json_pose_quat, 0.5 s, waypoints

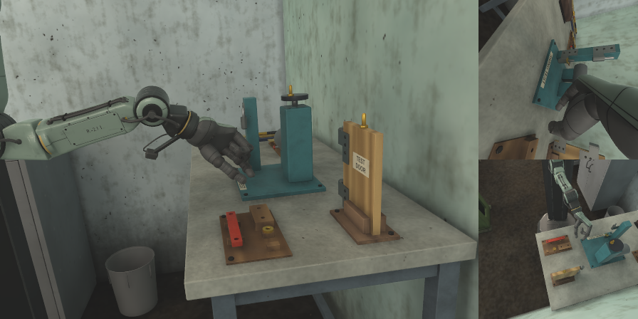R 527 131 76, 66 -23 -71, 30 95 -4, 16, tips 19 32 149, 20 81 150, 8 53 89, -13 48 80. Camera 627 -657 339, -13 95 -27, 99 11 -8
{"arm": {"position": [0.527, 0.131, 0.076], "rotation": [0.371, 0.133, 0.916, -0.074], "gripper": 0.016, "thumb": [0.019, 0.032, 0.149], "index": [0.020, 0.081, 0.150], "middle": [0.008, 0.053, 0.089], "ring": [-0.013, 0.048, 0.080]}}

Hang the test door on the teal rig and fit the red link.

{"arm": {"position": [0.555, 0.049, 0.072], "rotation": [0.377, 0.387, 0.827, -0.158], "middle": [0.007, 0.053, 0.089]}}
